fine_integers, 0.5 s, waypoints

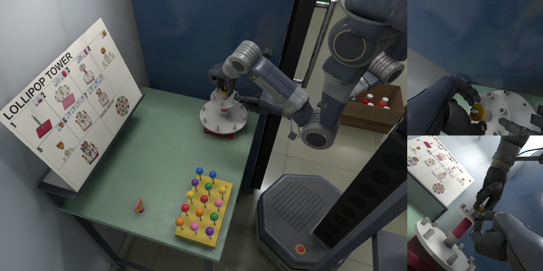R 363 194 897, 77 32 -55, 44 36 82, 0, tips 33 78 95, 29 110 121, 6 40 64, -10 37 59, -22 38 55. L 421 251 982, -1 0 -100, -97 23 1, 36, tips 15 -21 125, 24 -72 125, 6 -72 125, -10 -40 66, -21 -39 59. Base. Camera -102 799 1652, 48 -41 -78, -66 -75 -1
36269,19414,89749,11424,20443,9852,0,3317,7796,9505,2874,10973,12139,558,4019,6401,-1004,3736,5854,-2229,3773,5465,42117,25119,98186,19521,-24570,-63,3567,1473,-2129,12456,2403,-7180,12550,613,-7213,12521,-985,-4000,6609,-2145,-3897,5933,0,0,0

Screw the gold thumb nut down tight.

36181,19164,88651,11412,20655,9505,0,3321,7812,9463,2725,8664,12641,568,4067,6397,-1004,3736,5886,-2148,3690,5577,42096,25083,98178,19486,-24596,-62,2323,1473,-2729,12456,2407,-6441,12557,613,-6601,12524,-988,-4005,6609,-2125,-3894,5943,-30,-20,0
